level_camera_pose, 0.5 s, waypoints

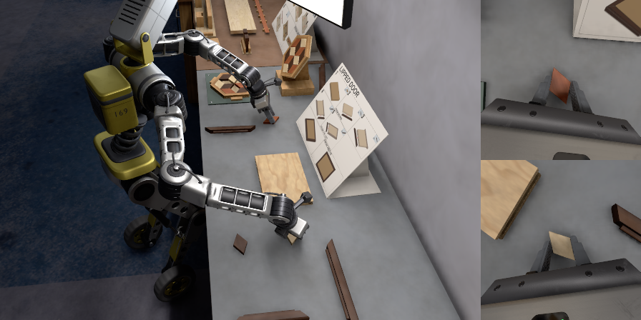R 163 1033 780, 26 90 35, 80 0 -60, 37. L 130 1033 1354, 44 90 -1, -3 0 -100, 37. Base. Camera 1897, 0 69 73, 100 0 0
R541758445526590535580500440037 L532758589544590499497500400037 B500500500

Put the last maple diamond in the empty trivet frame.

R540745458526590535580500440031 L529746594544590499497500400031
